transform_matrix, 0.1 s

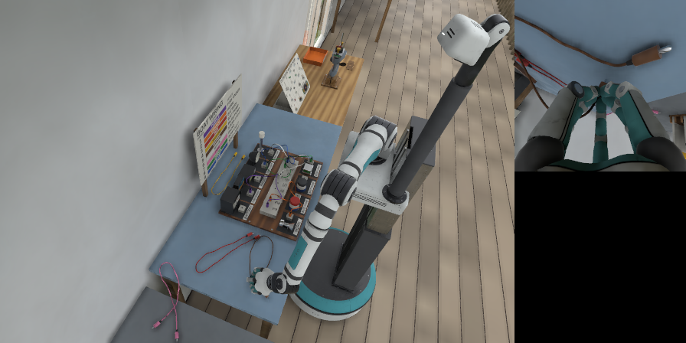R 351 545 849, 58 -16 -80, 49 85 19, 6, tips 0 -11 145, 11 -4 145, 6 8 145, -6 11 146, -12 -6 145. Base. Camera 182 1066 2196, 22 -62 -76, -93 -38 4
matrix: -0.651 0.490 0.579 0.351 0.502 0.851 -0.156 0.545 -0.569 0.190 -0.800 0.849; gripper: 0.006; thumb: 0.000 -0.011 0.145; index: 0.011 -0.004 0.145; middle: 0.006 0.008 0.145; ring: -0.006 0.011 0.146; little: -0.012 -0.006 0.145
base: 0.000 0.000 0.000

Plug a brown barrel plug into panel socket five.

matrix: -0.635 0.485 0.602 0.350 0.497 0.852 -0.162 0.545 -0.591 0.196 -0.782 0.846; gripper: 0.000; thumb: 0.000 -0.008 0.143; index: 0.006 -0.002 0.142; middle: 0.003 0.005 0.143; ring: -0.003 0.004 0.143; little: -0.006 -0.002 0.142
